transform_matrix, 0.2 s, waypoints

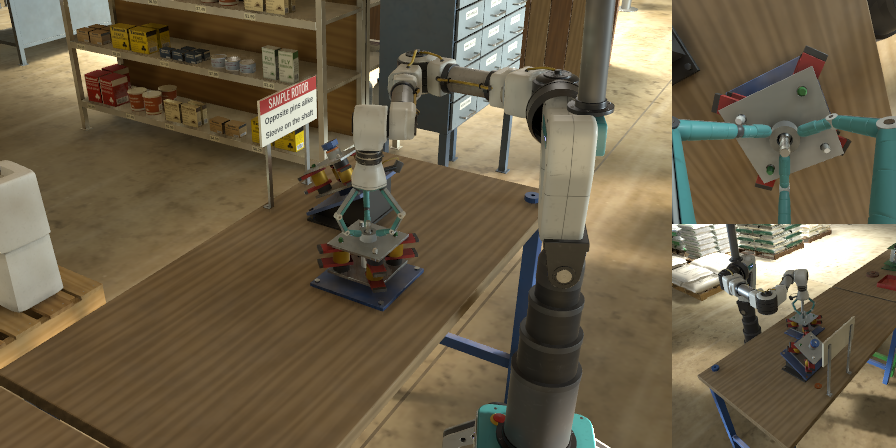R 438 -44 107, 0 1 -100, -22 98 1, 38, tips 0 -25 168, 22 13 168, -22 14 168. Base. Camera 217 1489 988, 17 -86 -48, -98 -18 -1
matrix: -0.976 -0.217 0.001 0.438 -0.217 0.976 0.006 -0.044 -0.003 0.006 -1.000 0.107; gripper: 0.038; thumb: 0.000 -0.025 0.168; index: 0.022 0.013 0.168; middle: -0.022 0.014 0.168
base: 0.000 0.000 0.000

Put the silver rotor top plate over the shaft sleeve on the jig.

matrix: -0.976 -0.217 0.000 0.442 -0.217 0.976 0.005 -0.069 -0.001 0.004 -1.000 0.164; gripper: 0.048; thumb: 0.000 -0.031 0.168; index: 0.026 0.015 0.168; middle: -0.027 0.015 0.168
